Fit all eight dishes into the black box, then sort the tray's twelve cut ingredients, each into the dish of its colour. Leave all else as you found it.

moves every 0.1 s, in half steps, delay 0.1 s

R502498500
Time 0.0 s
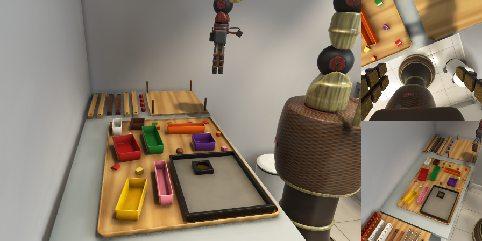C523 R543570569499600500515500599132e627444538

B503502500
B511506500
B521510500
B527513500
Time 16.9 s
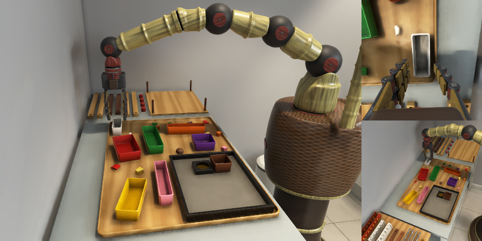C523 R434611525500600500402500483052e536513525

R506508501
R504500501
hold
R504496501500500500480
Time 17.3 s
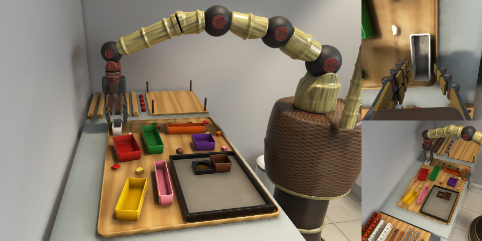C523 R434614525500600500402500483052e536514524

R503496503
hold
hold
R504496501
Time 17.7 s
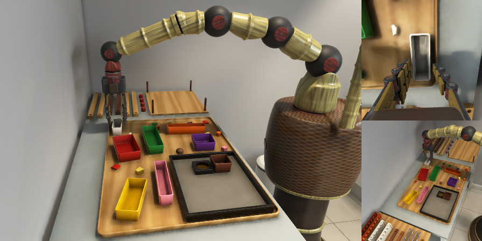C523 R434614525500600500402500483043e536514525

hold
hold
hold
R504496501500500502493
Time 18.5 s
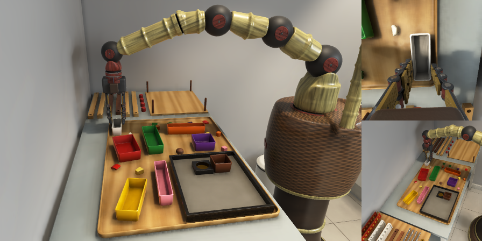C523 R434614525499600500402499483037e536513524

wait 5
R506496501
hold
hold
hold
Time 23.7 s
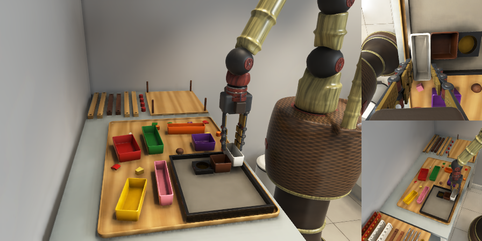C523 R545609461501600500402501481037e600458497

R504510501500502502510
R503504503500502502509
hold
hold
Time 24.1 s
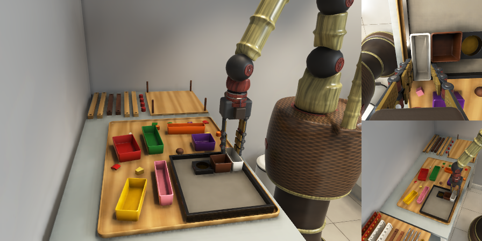C523 R545612461500600500402500482037e598459496

hold
R502496500
hold
hold
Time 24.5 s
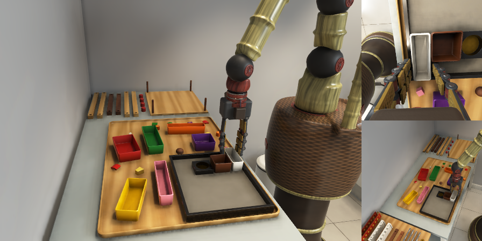C523 R545612461500600500402500482046e598459496

hold
R502476502
R495456497500500500506
R468446478
R440454459
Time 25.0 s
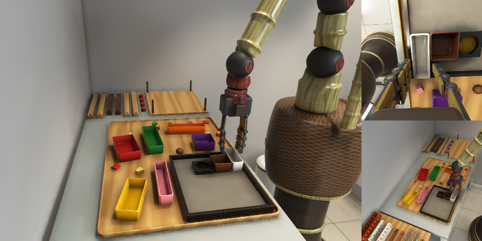C523 R544608461500600500402500482046e600457497

R411470443
R394484433
R389492427
R391496428
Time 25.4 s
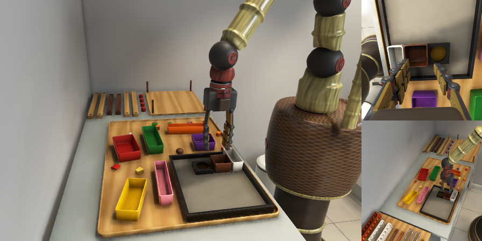C523 R525602448501600500402501482052e588464489

R393500428500502502500
R395506431
R400510434
R411510443
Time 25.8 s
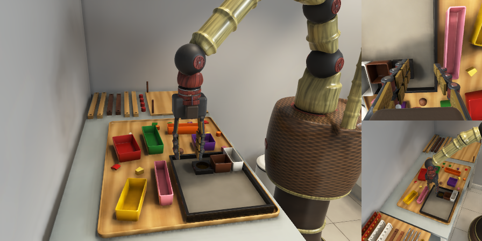C523 R505602435501600501401501483052e577474482

R434508458
R459506474
R484502490
hold
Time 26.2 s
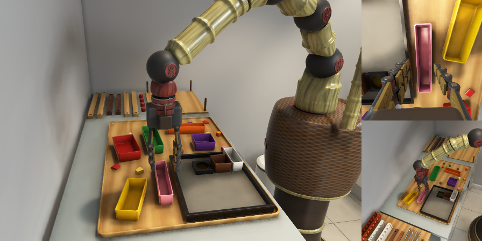C523 R490605425501600501401501483052e567486476

hold
R502494500
R502500500
R502514500
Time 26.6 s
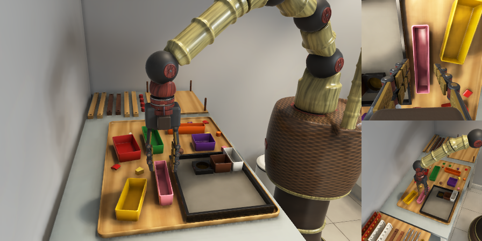C523 R489605425500600500401500483052e567486475

R505530503
R505532503
R503526503
R502514500
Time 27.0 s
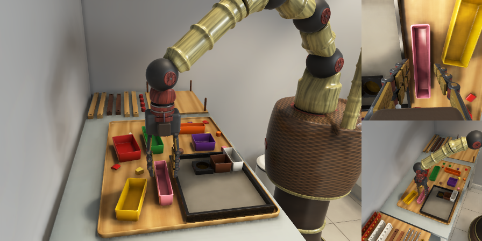C523 R489611425500600500401500483052e566489474

R503508503
hold
Re491504494
hold
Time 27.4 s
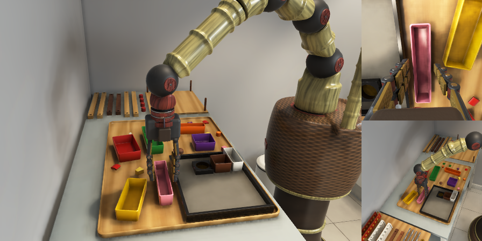C523 R489614425500600500401500483052e565490474

R502496500500500502480
hold
hold
hold
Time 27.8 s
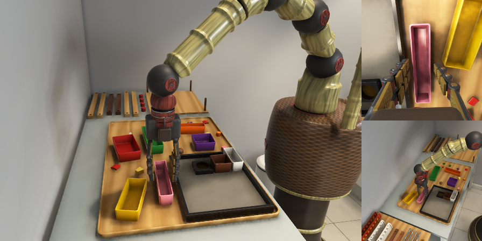C523 R489614425499600500401499483052e565489474

hold
hold
hold
hold
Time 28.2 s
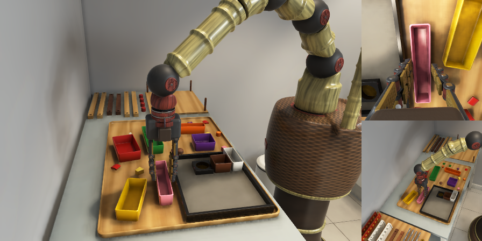C523 R489613425499600500401499483038e565489474

hold
R502496502500500500493
R502496502500500500504
hold
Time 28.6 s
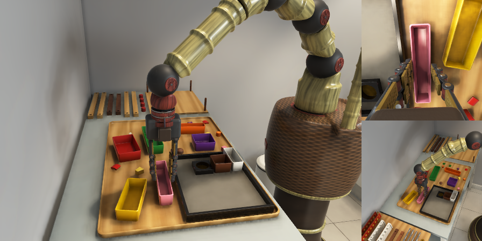C523 R489613425499600500401499483037e565489474

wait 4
R504482501
R504468501
R502452502
R505448505500502500500
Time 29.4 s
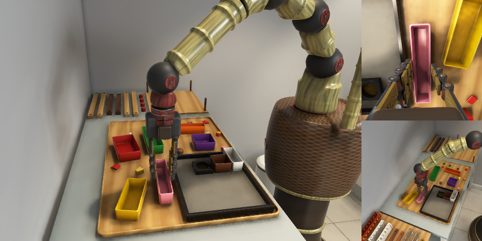C523 R489611425499600500401499483037e566488475

R511440513500508500500
R520436521500518500500
R529444533500538500500
R539458544500556498500
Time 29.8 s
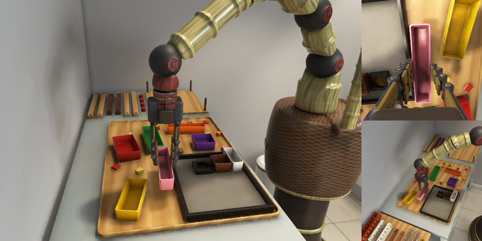C523 R491598427499600500400499492037e572478479

R542474549500566498500
R540482548500568500500
R541492546500568500500
R539496546500568498500
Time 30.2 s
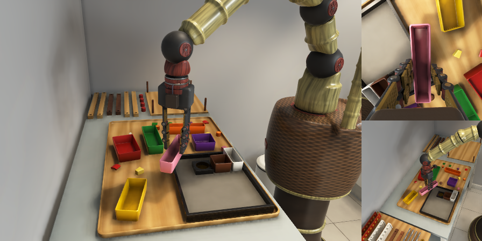C523 R500594437499600500408499538037e578470485

R541498546500570498500
R541500546500570498500
R541502546502568500500
R542506549502568500500
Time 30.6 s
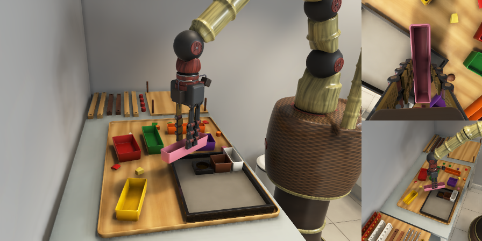C523 R506595445500600499432500574037e582466489

R542510549500562500500
R539512546500554500500
R532516538500538498500
R524514528500524498500
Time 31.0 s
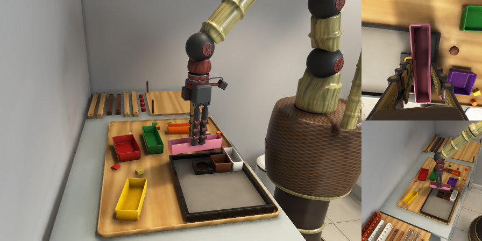C523 R514597455499600500471500596037e587462494

R515508516
hold
hold
hold
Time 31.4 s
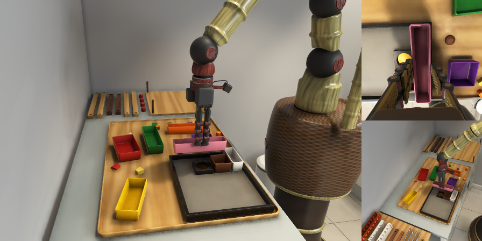C523 R517600458500600500481500598037e588462495

R503504503500500502500
R503514503
R505528503
R502536502
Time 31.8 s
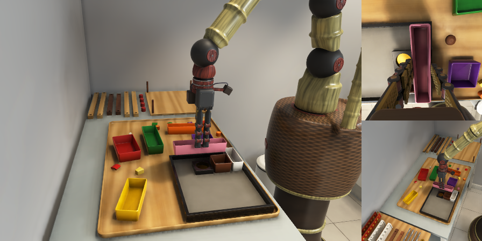C523 R518603458500600500481500598037e586463495

R502538502
R502532500
R504520501
R504508501500500502510
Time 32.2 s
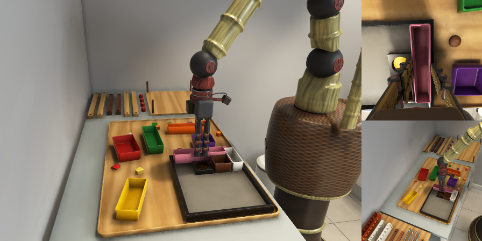C523 R518611458500600500481500598037e583467493

R503500503500500502509
R503498503
hold
hold
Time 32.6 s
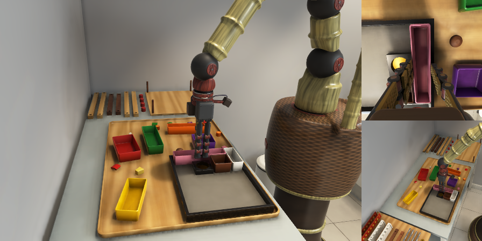C523 R518611458499600500481500598038e583467493

hold
hold
hold
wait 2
R501476504
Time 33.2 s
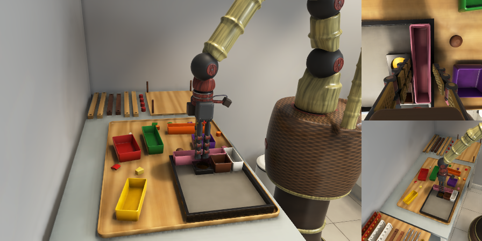C523 R518612458499600500481500598047e583467493

R498458510500500500506
R487448538
R478458571500502500500
R467470599500504498500
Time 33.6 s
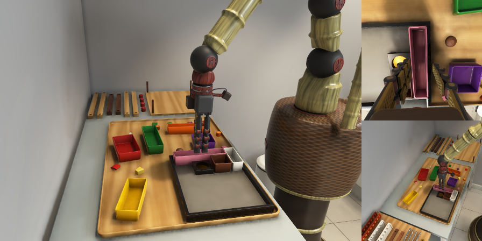C523 R516604463499600500481500598049e586462498

R462482612500506498500
R459492618500506500500
R458496620502506500500
R458502620502506500500
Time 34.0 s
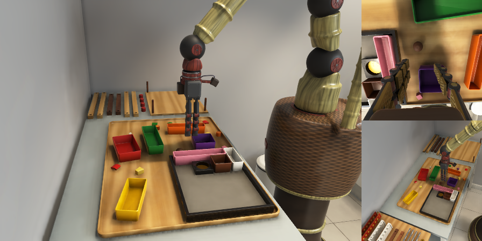C523 R509601483500600499485501599053e583462507

R459506618502506500500
R462510610
R467510597502504502500
R478510571
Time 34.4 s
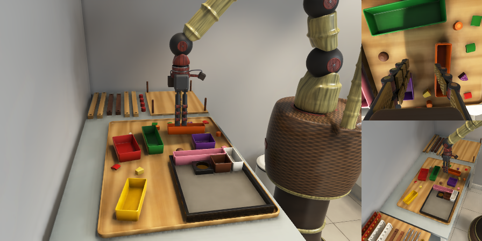C523 R500603507500600499489501599052e578464517

R486508544
R493502521
R500500508502500500500
hold
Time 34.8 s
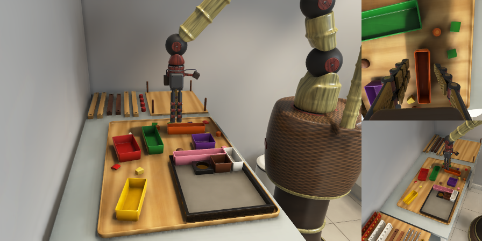C523 R496605518500600499490501599052e575466521

hold
R508514502
R512532503
R512540503
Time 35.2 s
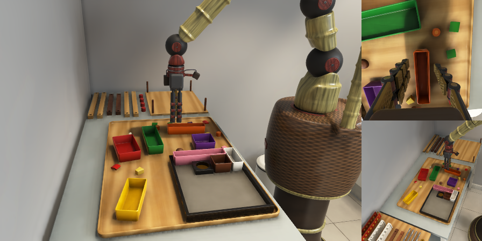C523 R496606518499600500490500599052e575466521

R504530501
R502518500
R502510500
R503502503
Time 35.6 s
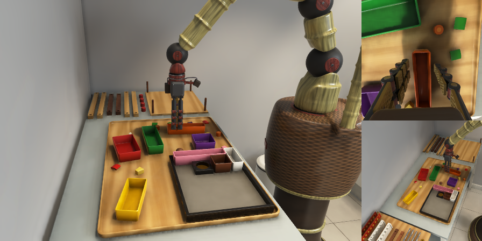C523 R497613518500600500490500599053e572470521

hold
Re484502498
R502498500500500500480
hold
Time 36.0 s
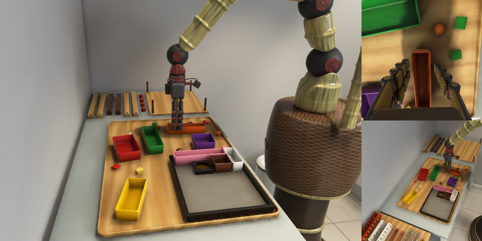C523 R497614518499600500490500599052e571470521

hold
hold
hold
hold
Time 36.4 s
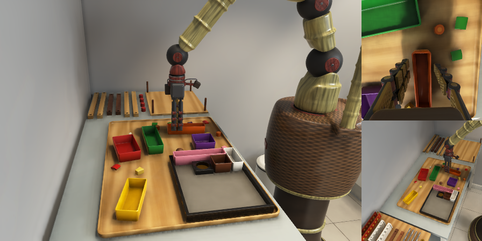C523 R497614518500600500490500599051e571470521

hold
hold
hold
R502496502500500500493
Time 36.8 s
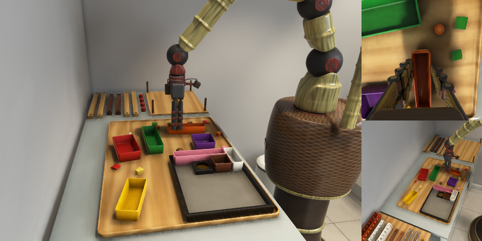C523 R497614518500600500490500599037e571470521

R502496502500500500504
hold
hold
hold
hold
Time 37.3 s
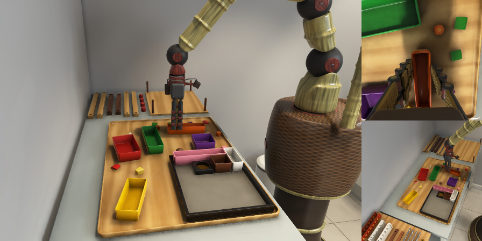C523 R497614518500600500490500599037e571470521

hold
R504482501
R504468501
R502454502
R504450499
R508444483
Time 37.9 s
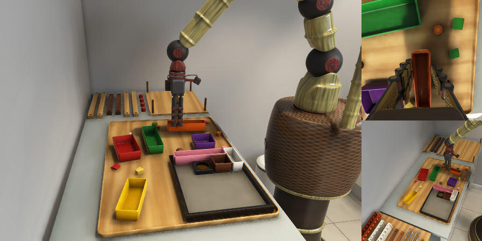C523 R497608518499600500490500599037e575466521

R515442460
R525448426500498498500
R534458397500496500500
R542472380500496500500
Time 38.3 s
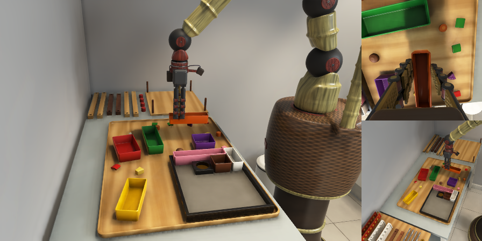C523 R501598507500600501489499599037e582460515

R543482376498496500500
R543490376498496500500
R540496378498496500500
R543502376498496500500
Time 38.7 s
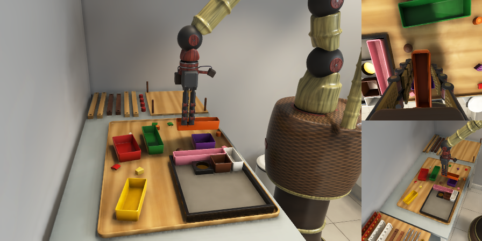C523 R509595481499600501486499599037e587459504

R543504376498496500500
R543508376498494500500
R543510376
R540514386496496499500
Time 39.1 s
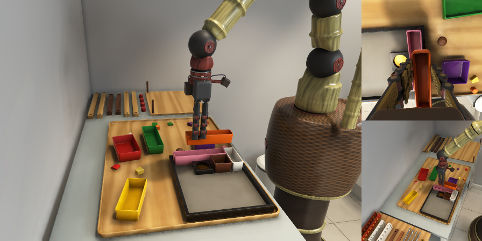C523 R516596458499600501483499599037e589460496

R533516399
R525514426
R517512453
R509504479
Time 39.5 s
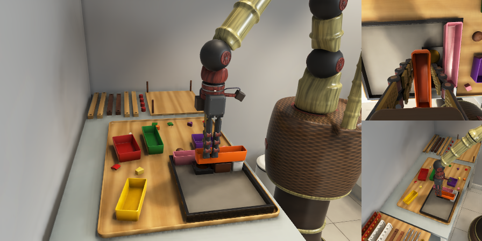C523 R524600436499600500482500598037e589464484

R505500497
hold
hold
R504504501500500498500
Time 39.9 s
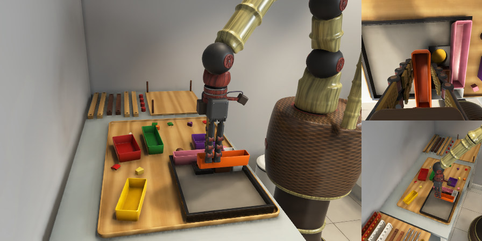C523 R524601434499600499482500598037e589465484

R504514499
R504528501
R502536500
R502538502
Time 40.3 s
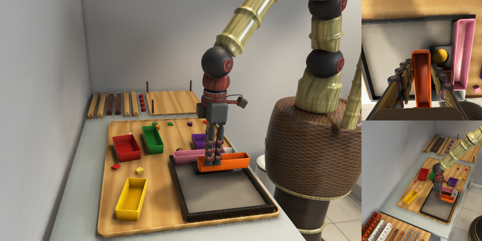C523 R524604434500600500482500598037e588466483

R502532502
R503520503
R503510503500500500510
R504502501500500500509
